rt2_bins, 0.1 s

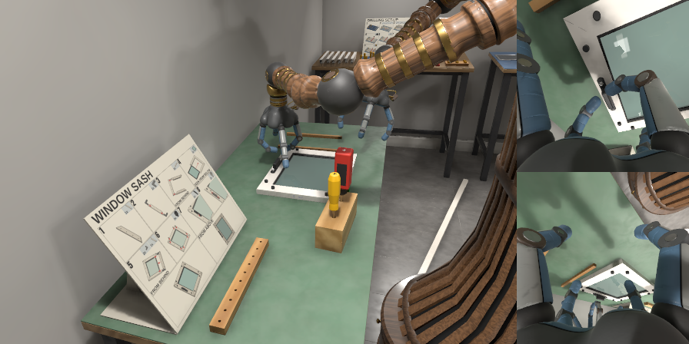R 408 -312 79, 23 20 -95, 6 97 22, 149, tips 0 -84 179, 85 0 179, 0 84 179, -84 0 179. L 698 -120 61, 0 0 -100, -95 -31 0, 18, tips 0 19 163, 145 0 159, 0 -19 163, -146 0 158. Base. Camera 442 1147 653, 23 -86 -46, -97 -23 -6

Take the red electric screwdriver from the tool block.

0 128 128 128 128 128 128 60 128 128 128 128 128 128 128 128 128 128 128 128 125 132 140 128 128 128 231 128 128 128 128 128 128 128 128 128 128 128 128 128 128 128
